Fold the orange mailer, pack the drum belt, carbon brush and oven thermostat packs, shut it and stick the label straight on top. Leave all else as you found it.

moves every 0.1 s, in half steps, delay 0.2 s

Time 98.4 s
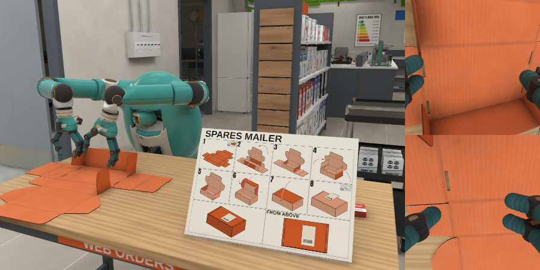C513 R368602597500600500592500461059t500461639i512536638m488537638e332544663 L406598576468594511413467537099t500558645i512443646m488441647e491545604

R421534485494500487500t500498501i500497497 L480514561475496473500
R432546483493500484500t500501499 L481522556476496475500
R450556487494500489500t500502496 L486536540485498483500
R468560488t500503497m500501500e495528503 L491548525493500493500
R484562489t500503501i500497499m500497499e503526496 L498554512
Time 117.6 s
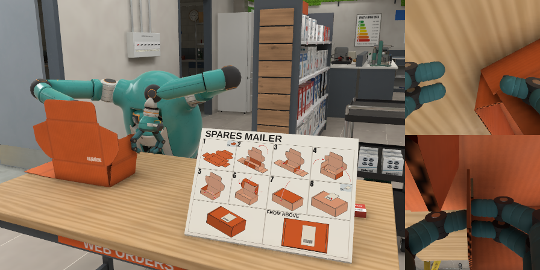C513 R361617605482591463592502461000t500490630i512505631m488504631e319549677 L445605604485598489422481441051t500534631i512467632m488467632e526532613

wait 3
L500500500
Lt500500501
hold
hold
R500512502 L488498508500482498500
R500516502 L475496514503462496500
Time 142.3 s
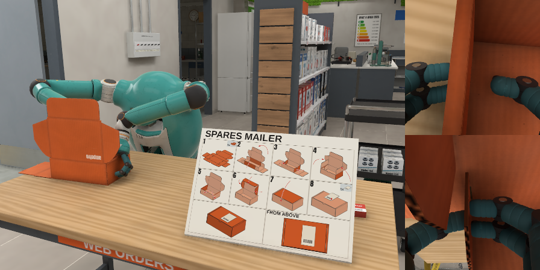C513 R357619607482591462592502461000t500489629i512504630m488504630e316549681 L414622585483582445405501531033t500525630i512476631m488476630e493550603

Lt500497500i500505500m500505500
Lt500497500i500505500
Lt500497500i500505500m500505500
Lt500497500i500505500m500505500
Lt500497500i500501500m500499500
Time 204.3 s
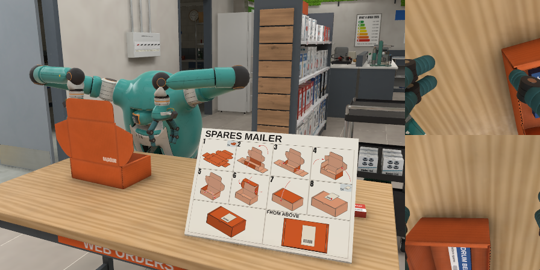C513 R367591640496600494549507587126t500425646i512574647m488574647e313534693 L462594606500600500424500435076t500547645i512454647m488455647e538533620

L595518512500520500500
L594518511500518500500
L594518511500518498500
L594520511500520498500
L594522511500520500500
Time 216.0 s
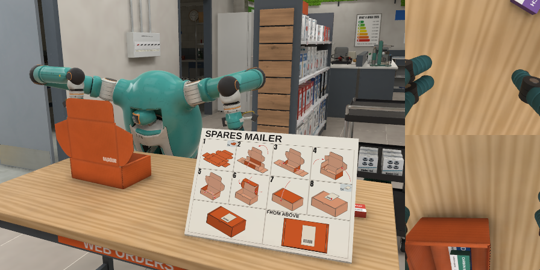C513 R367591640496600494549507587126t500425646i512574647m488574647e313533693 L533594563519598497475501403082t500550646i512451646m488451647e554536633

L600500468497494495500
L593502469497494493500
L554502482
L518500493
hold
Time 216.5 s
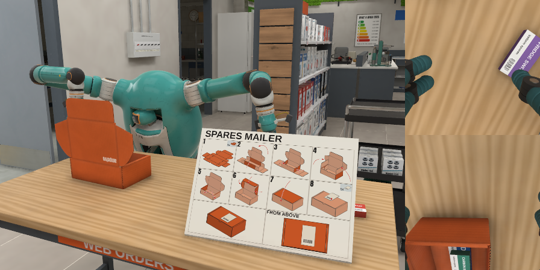C513 R367591640496600494549507587126t500425646i512574647m488574647e313533693 L561594555522597496482500402082t500550646i512451646m488451647e553538631

hold
hold
hold
B500501500
B499504499
B499508497
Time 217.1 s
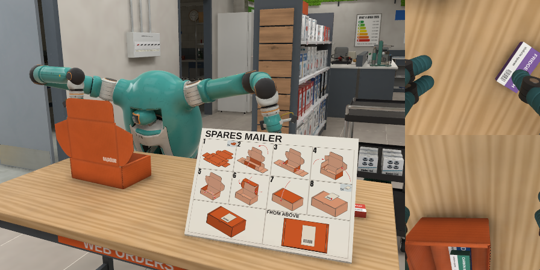C513 R367591640496600494549507587126t500425646i512574647m488574647e313533693 L566594553524597496482500402082t500550646i512451646m488451647e553539630

B499512496
B498516495
B497519494
B497523492
B497526491
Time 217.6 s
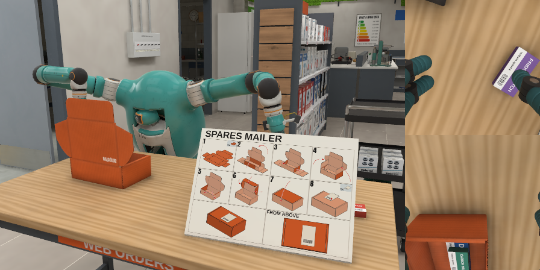C513 R371591640496600494550507586126t500425646i512574647m488574647e318533693 L568594550524597495481500402082t500550646i512451646m488451647e557539628

B497529491
B497531490
B496534489
B496535488
B496536488
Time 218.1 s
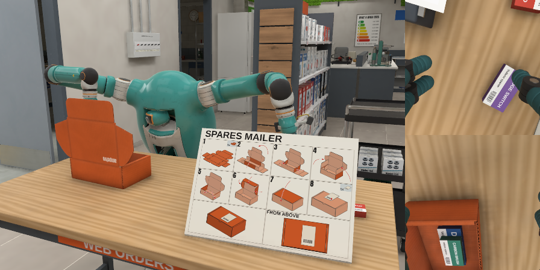C513 R383591639496600494553507584126t500425646i512574647m488574647e331533694 L577594543524597495478500402082t500550646i512451646m488451647e568539621

B496537488
B495538488
B495537488
B496537488
B496536488
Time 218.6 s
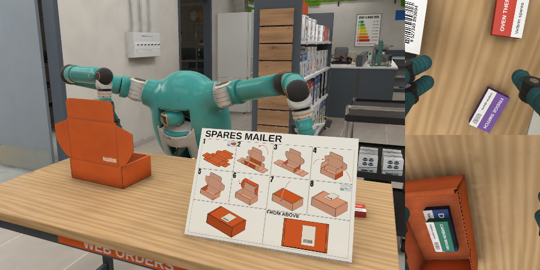C513 R399591637496600494557507582126t500425646i512574647m488574647e350533694 L588594532524597494473500404082t500550646i512451646m488451647e583539610

B496534489
B496532490
B496530490
B497528490
B497525492
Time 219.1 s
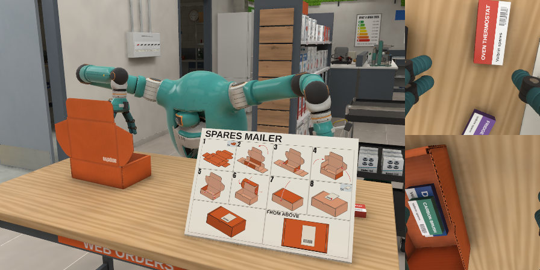C513 R414591634495600495560507579126t500425646i512574647m488574647e368533694 L599594521523597493469500405082t500550646i512451646m488451647e597539600

B498522493
B498518494
B498514495
B498511497
B499507498
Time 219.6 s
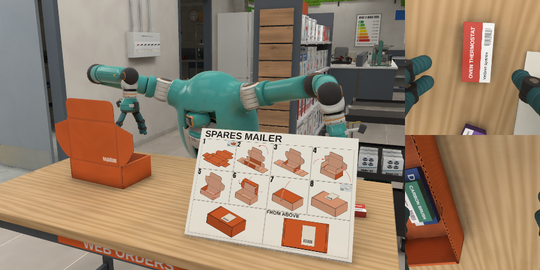C513 R424591632495600495563507577126t500425646i512574647m488574647e380533693 L606594514523597492466500406082t500550646i512451646m488451647e606539592

hold
hold
hold
hold
hold
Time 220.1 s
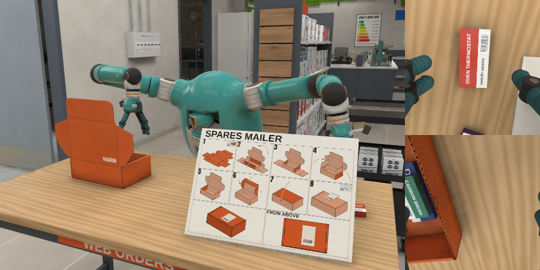C513 R427591632495600495563507577126t500425646i512574647m488574647e383533693 L607594512523597492466500406082t500550646i512451646m488451647e608539590

L502546498t500495500i500505500m500504500
L505592497500498500500m500505500
L505602495t500498500i500501500m500501500
L505588497500498502500t500496500i500503500m500503500
L502576498t500499500i500502500
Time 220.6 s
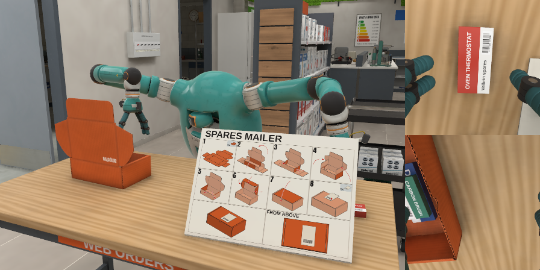C513 R427591632495600495563507577126t500425646i512574647m488574647e383533693 L608604512523597492466500406076t500547646i512454646m488454647e608541590

L500562500i500504500m500504500
L500534500t500492500i500509500m500509500
Lt500499500i500500501m500501500
Lt500493500i500507500m500508501
Lt500488500i500512500m500512501
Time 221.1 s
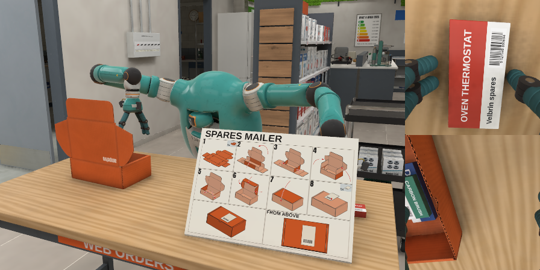C513 R427591632495600495563507577126t500425646i512574647m488574647e383533693 L608622511523597492467500406071t500545646i512457646m488457646e607547588

L498508498t500488500i500512500
Lt500489500i500510500m500512501
Lt500501499i500500499m500512500
Li500500499m500512500
Lm500512500
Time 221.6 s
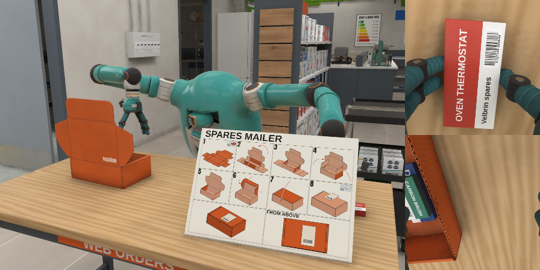C513 R427591632495600495563507577126t500425646i512574647m488574647e383533693 L608622512523597493467501406055t500534646i512466647m488459647e606547587

hold
Lm500512500
Lm500512500
Lm500512500
Lt500498500i500502500m500502500
Lt500492499i500507499m500506499
Lt500486497i500511498m500511498
Lt500485497i500513498m500514498
Lt500486497i500514497m500515498
Lt500486497i500515497
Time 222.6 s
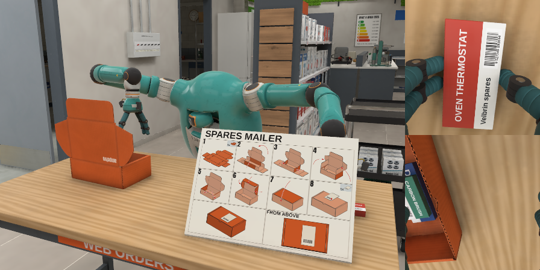C513 R427591632495600495563507577126t500425646i512574647m488574647e383533693 L608622512523597493467501406052t500533645i512466647m488463646e606547587

hold
Lm500513499
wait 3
L498504498
L498494498
L498476498
L500452498
L500434500
L502428500
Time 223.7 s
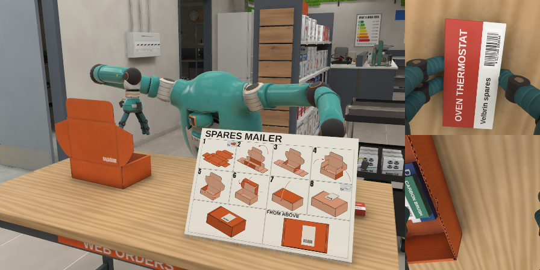C513 R427591632495600495563507577126t500425646i512574647m488574647e383533693 L608620511523597492467500406050t500533645i512467646m488466646e607546588

L502444500
L500474500
L500494500
hold
hold
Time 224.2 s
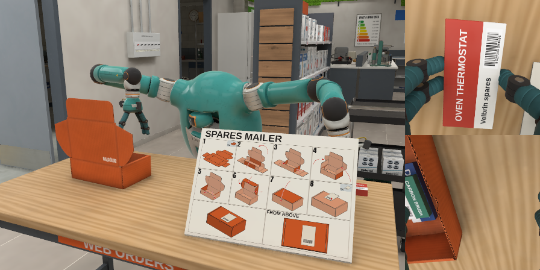C513 R427591632495600495563507577126t500425646i512574647m488574647e383533693 L608605511522597492467500406050t500533645i512467646m488466646e608542590

L498468502
L491440504
L479448514
L463474524500502498500
L438490535
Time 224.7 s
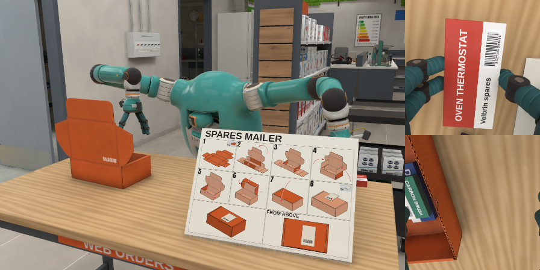C513 R427591632495600495563507577126t500425646i512574647m488574647e383533693 L607597512522597492467500406050t500533645i512467646m488466646e608540590

L418494546502504500500
L409496552e504484509
L409496552500502500500
L411496553500504500500
L411498553
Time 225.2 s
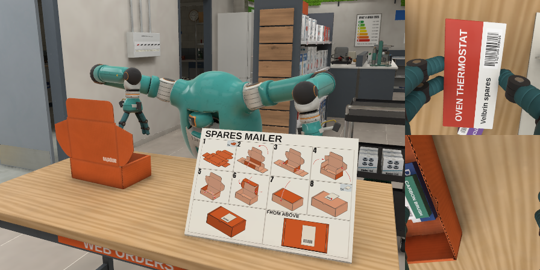C513 R427591632495600495563507577126t500425646i512574647m488574647e383533693 L589595522523597491464500407050t500533645i512467646m488466646e611537593

L411498553502504502500
L411496551
L411496551502504500500
L409498552
L409498552502502500500
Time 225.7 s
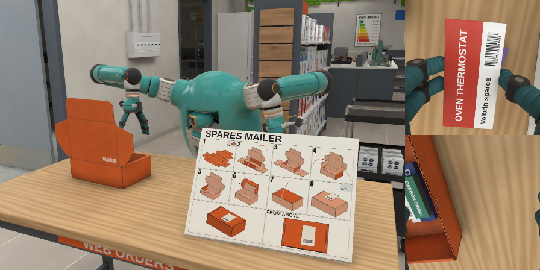C513 R427591632495600495563507577126t500425646i512574647m488574647e383533693 L562593538522597490461499408050t500533645i512467646m488466646e608536591

L411496551502504500500e454494473
L411498551
L411498553500504500500
L411500553
L409498550502504500500
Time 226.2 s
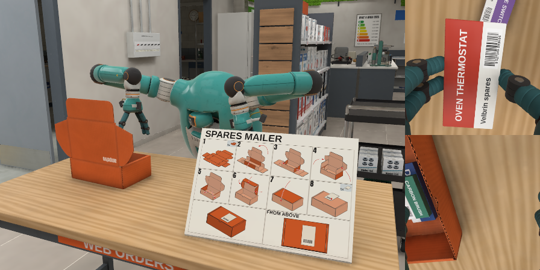C513 R427591632495600495563507577126t500425646i512574647m488574647e383533693 L539593550522597490459500409050t500533645i512467646m488466646e596535584

L411500551502504500500e425498476
L411500551e418492481
L411500553500502500500
L411500553500504500500
L411500551
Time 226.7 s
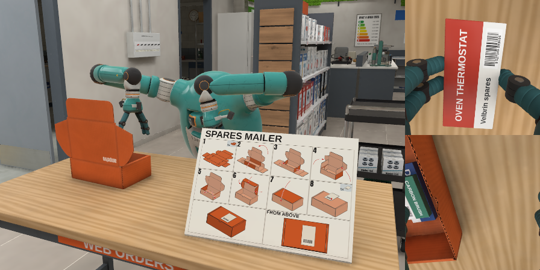C513 R427591632495600495563507577126t500425646i512574647m488574647e383533693 L512593566522597489456500410050t500533645i512467646m488466646e576535577

L409498550502504500500
L409498550
L411500551500504502500
L411500551500504502500e409496520
L418500548500504500500e416482527
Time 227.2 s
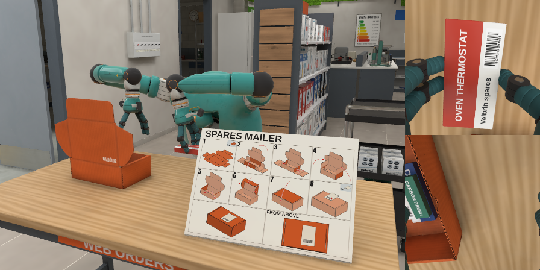C513 R427591632495600495563507577126t500425646i512574647m488574647e383533693 L489593579522597489453501412050t500533645i512467646m488466646e550536576

L449500531
Lt500485496m500511498
L500500500500500502500
L502500498
hold
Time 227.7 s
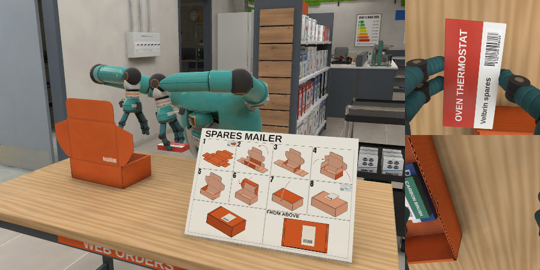C513 R427591632495600495563507577126t500425646i512574647m488574647e383533693 L473593589522597488451501413050t500533645i512467646m488466646e533534580

B500496500
B500491500
B501485500
B501479499
B501474499
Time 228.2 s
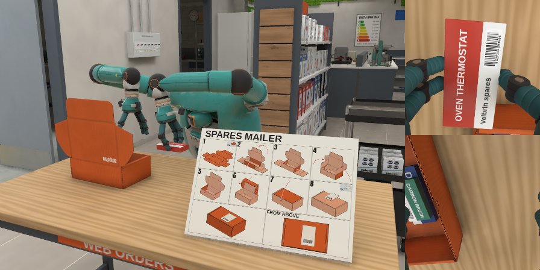C513 R425591633495600495563507577126t500425646i512574647m488574647e381533694 L471593590521597488451500413050t500533645i512467646m488466646e532534581

B501471499
B501468499
B501466499
B501466499
B501467499
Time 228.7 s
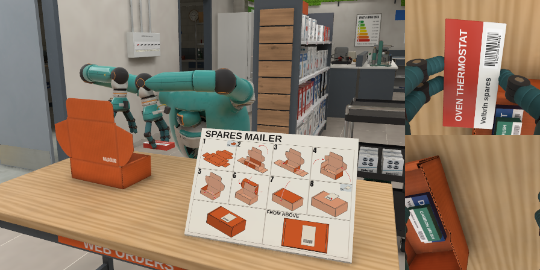C513 R410591641495600495564507577126t500425646i512574647m488574647e368533701 L457593597521597488450500413050t500533645i512467646m488466646e519534588

B501468499
B501471499
B501475500
B501480500
B500486500
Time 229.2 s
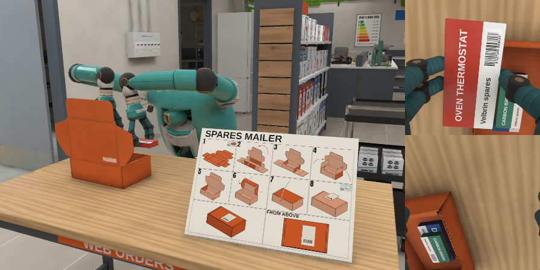C513 R396591649495600495564507576126t500425646i512574647m488574647e352533710 L442593605521597488450500413050t500533645i512467646m488466646e503534596

B500492499
hold
hold
L459498488
L417498478
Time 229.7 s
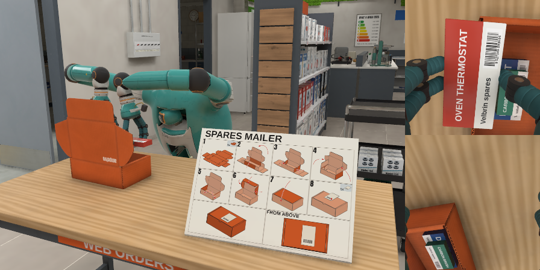C513 R390591652495600495564507576126t500425646i512574647m488574647e346533714 L436593608521597488450500413050t500533645i512467646m488466646e496534599

L401500475
L405504474500500502500
L431518477
L459534482
L478550486
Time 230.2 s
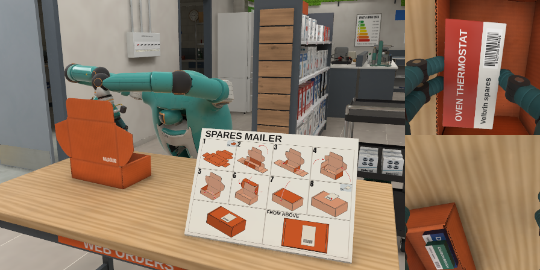C513 R390591652495600495564507576126t500425646i512574647m488574647e346533714 L415593603521597489450501413050t500533645i512467646m488466646e479536607

L488558490
L495552493
L499542496
L498538500
L500534500t500488497i500511498m500508499
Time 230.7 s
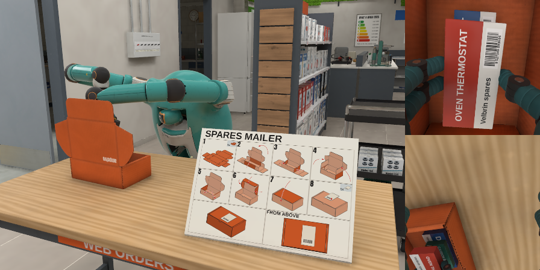C513 R390591652495600495564507576126t500425646i512574647m488574647e346533714 L410606600521597488450500413050t500533645i512467646m488466646e473544610

L500520500t500496500i500504500m500503500
Lt500501500i500499500m500499500
Lt500502500i500498500m500498500
Lt500503500i500497500m500497500
Lt500504500i500496500m500496500
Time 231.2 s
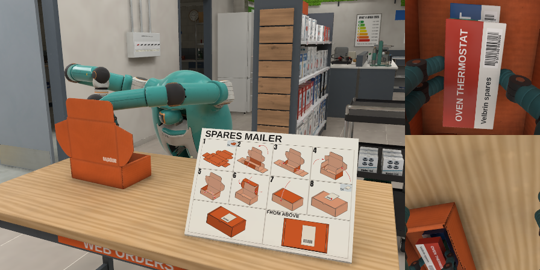C513 R390591652495600495564507576126t500425646i512574647m488574647e346533714 L410613600521597488450500413053t500535645i512465647m488465647e472548610

Lt500509500i500492500m500492500
Lm500494500
hold
hold
hold
hold
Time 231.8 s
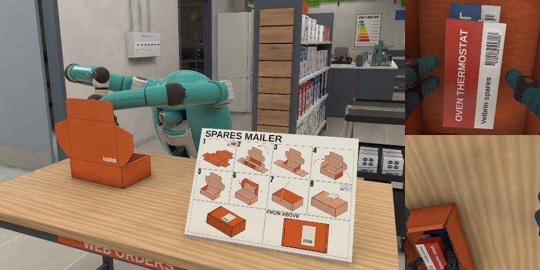C513 R390591652495600495564507576126t500425646i512574647m488574647e346533714 L410613600521597488450500413069t500543645i512458647m488458647e472548610

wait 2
R470486476500496500500t500509500i500492500m500491500 L503456505
R442470451498494502500t500512500i500488500m500488500 L508414510t500496500i500504500m500504500
R431464442498494502500t500511499i500489499 L511414506t500495500i500510500m500505500
R433466443500492502500t500509499i500490499m500490499 L519440497t500495500i500505500m500505500
R434466441498492502500t500507500i500489500m500490500 L535456478502500502500t500495500i500505500m500505500
R434466441498494502500t500506500i500488500m500489500e511490474 L554462463501500506500t500495500i500504500m500505500
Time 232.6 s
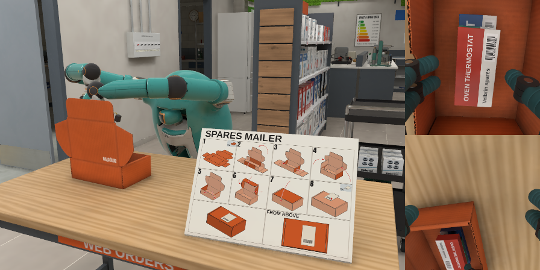C513 R380586644495600494561508579110t500436646i512563647m488563647e347533712 L412599601520597488450500413065t500542645i512460647m488459647e475540610

R434466441497494504500t500506500i500487500m500489500 L568466452500500508500t500495500m500505500
R434468441497492504500t500506500i500488500m500489500 L573468445502500509500t500496500i500504500
R437476435498492502500t500507500i500488500m500489500 L576468441503502507500t500498500i500501500
R442484428497492504500t500508500i500488500m500489500 L576470441501502506500
R447492423497492504500t500509500i500495500m500488500 L576470441500500508500
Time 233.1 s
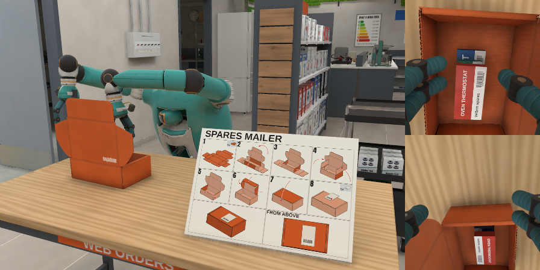C513 R361577627495600493555509583084t500446646i512546646m488548647e350532704 L427588590514598488450497413052t500535645i512466647m488466647e493534600

R455498424497494504500t500509500i500495500m500495500 L576468441500500508500
R474500452t500509500i500496500m500495500 L576470443502500509500e579486492
R491500484t500509500 L571472444502500509500
Rt500503499i500496499m500495499 L555474445501500506500
Rt500513498i500489498m500488498 L532482447501500506500
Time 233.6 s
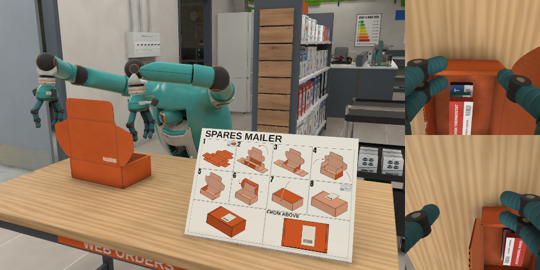C513 R349575609495600492550510586060t500458646i512535647m488535647e358534687 L448580574507599490450494414051t500534645i512467647m488467647e516531595

Rt500502500i500499500m500498500 L507488442500500508500
Rt500512498i500493499m500494499 L489494437500500508500
Rt500498501i500505501m500506501 L475496438500502508500
L470498444499502508500
Ri500506501 L480500466499500506500
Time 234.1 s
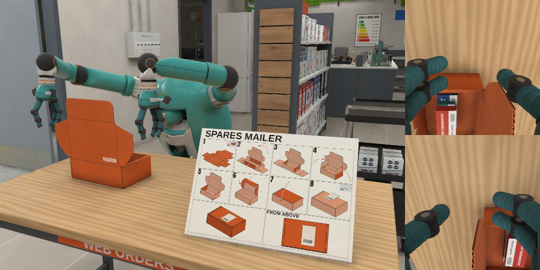C513 R348575609494599491550511586043t500468645i512528646m488528646e358534687 L454575558499600491450492414051t500534645i512467647m488467647e521532595

hold
hold
L500500500
hold
R502502498t500504500i500496500m500496500 L496500501t500496500i500505500m500504500
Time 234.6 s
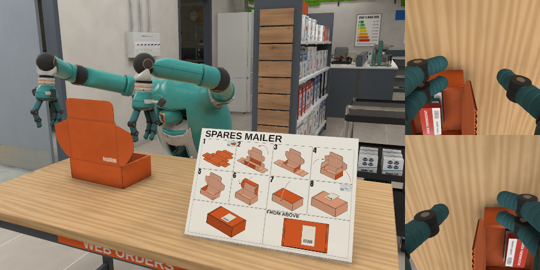C513 R348575609494599491550511586049t500466646i512533646m488533647e358534687 L450575550495599491450490414051t500534645i512467647m488467647e515533595

R518502489502498498500t500511500i500488500m500488500 L482502511t500488500i500512500m500512500
R534504480t500508498i500494499m500494499 L468502518502500498500t500493499i500506499m500506499
R541504475502500498500t500503500i500498500m500498500e522496471 L461504521t500498500i500503500m500502500
R541506475502500498500t500502500i500498500m500498500e523492474 L459504521502500498500t500498500i500502500m500502500
R543504476502500498500t500512497i500490498m500490498 L459504521t500487497i500510498m500510498
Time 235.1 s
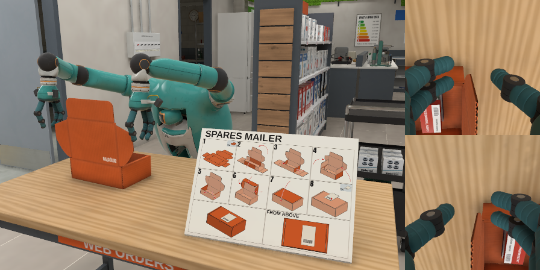C513 R352575607495600492550510586034t500474645i512525646m488525647e360534684 L446576552495600492450491414035t500526645i512475647m488474647e511533596

R541504479502500498500t500502500i500498500m500497500 L464504520502500498500t500497500i500503500m500503500
R525504486t500506499i500496499m500495499 L477504512t500494499i500505499m500505499
Rt500513495i500489497m500489497 L493502505t500487495i500512497m500511497
Rt500502500i500499500m500498500 Lt500502501i500499501m500500501
Rt500506498i500494499m500494499 Lt500501502i500500501m500500501
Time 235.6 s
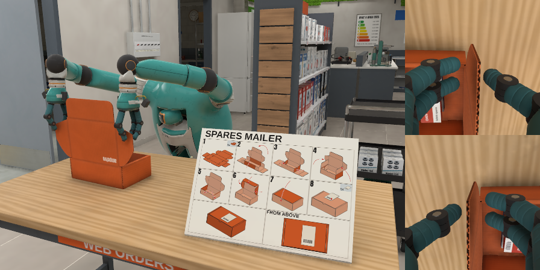C513 R362577601496600494550507586024t500480644i512521646m488521646e366533678 L437577557497600494450493414024t500520644i512480646m488479646e502533597

Rt500497504i500500502m500500502 Lt500502503i500501502m500500502
Ri500499502 Lm500503501
Rt500499503i500499502m500499502 Lt500496500m500504500
Rt500503501i500497501m500497501 Lt500496500i500505500m500505500
Rt500505500i500495500m500495500 Lt500496500i500505500m500505500
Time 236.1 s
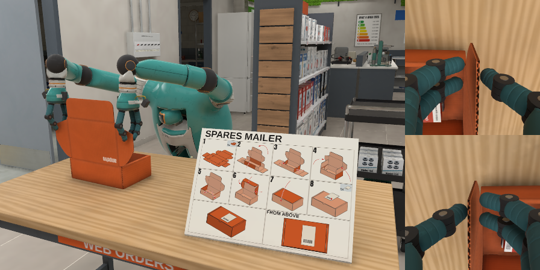C513 R362577601496600494550507586012t500486645i512515646m488515646e365533678 L437577558497600494450493414015t500516645i512485647m488483646e503533597

Rt500505500i500495500m500494500 Lt500496500i500505500m500505500
Rt500505500i500495500m500494500 Lt500496500i500505500m500505500
Rt500505500i500495500m500495500 Lt500496500i500505500m500505500
Rt500501500i500495500m500499500 Lt500501500i500505500m500505500
Rt500504498i500497499m500496498 Lt500499500i500502499m500501500
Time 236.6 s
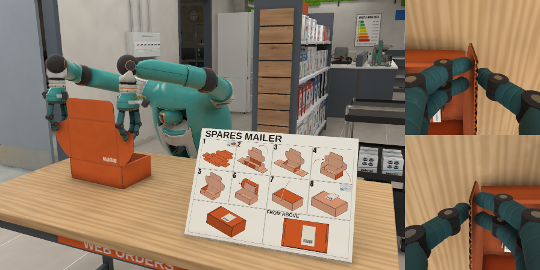C513 R362577601496600494550507586002t500491646i512510647m488509647e365533678 L437577558496600494450493414003t500511645i512491647m488490647e503533597

Rt500515492i500489495m500488494 Lt500488494i500509495m500508496
Rt500525485i500482490m500480490 Lt500477487i500516491m500515492
Rt500529481i500478487m500476487 Lt500471481i500522487m500521488
Lt500473483m500520489
Ri500479489m500477488 Li500521488
hold
